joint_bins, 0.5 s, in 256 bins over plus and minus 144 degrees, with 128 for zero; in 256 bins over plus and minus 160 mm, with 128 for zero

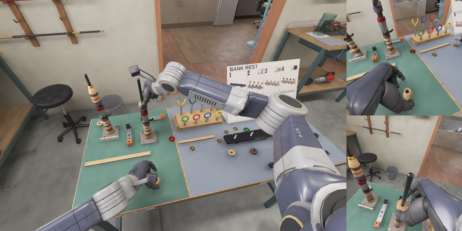R joints 25 81 -79 81 56 -59 74, 619 4 234, 4 47 -88, 100 -9 0, 16, tips 16 23 124, 15 65 125, 7 44 66, -10 42 59, -22 41 53. L joints 57 41 -117 117 6 -59 87, 382 -3 49, -1 -47 -88, -100 0 1, 34, tips 15 -13 125, 15 -81 126, 6 -44 74, -10 -40 66, -21 -39 59. Torso joints 590. Base. Head -12 45. Camera 113 -17 652, 69 -15 -71, -21 -98 0

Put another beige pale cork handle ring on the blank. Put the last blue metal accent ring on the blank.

128 128 128 128 128 128 128 174 128 97 128 127 164 129 128 127 134 128 126 133 128 127 129 128 128 128 128 128 128 128 92 128 128 128 128 128 128 128 128 128 128 128 128 128 128 128 128 128 128 128 128 128
